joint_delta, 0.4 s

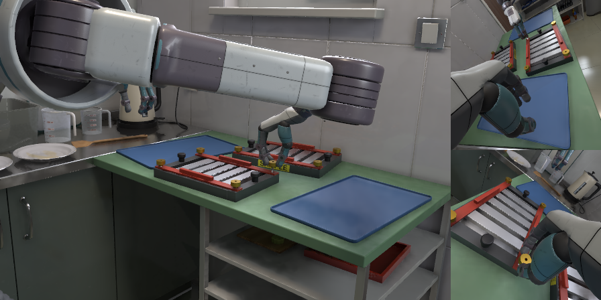R joints 105 40 -88 84 115 -64 -65, 747 -101 72, -1 1 -100, -16 99 1, 18, tips 21 38 153, 30 78 155, 6 76 153. L joints 88 80 -63 105 112 -63 -49, 627 422 164, 0 0 -100, -41 91 0, 35, tips 21 -30 154, 30 -85 154, 5 -86 154. Torso joints 435. Base. Camera -315 -945 477, 69 67 -27, 71 -71 2

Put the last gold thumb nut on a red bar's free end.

R490498501496496505495484t502512497i500490497m500498499 L500500500500500500500499i500501500m500501500 B500500500
